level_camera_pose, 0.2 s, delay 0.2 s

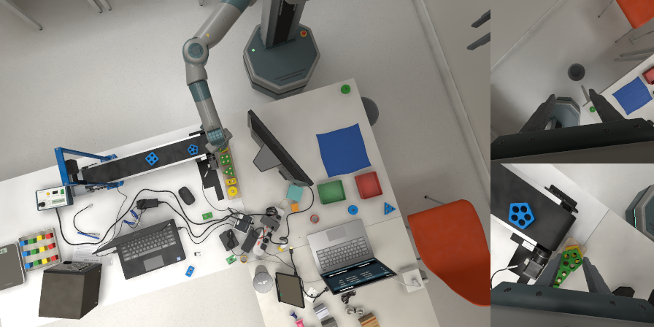R -133 1375 210, 0 100 -1, 74 1 67, 53. L 888 1004 587, 1 100 0, -25 0 -97, 84. Base. Camera 1462, -1 100 9, 100 1 0
R467844302500600499574501567053 L722751397501600500475500403084 B500500500

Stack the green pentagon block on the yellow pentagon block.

R467845302500600498574501567043 L722751397500600500475500403084
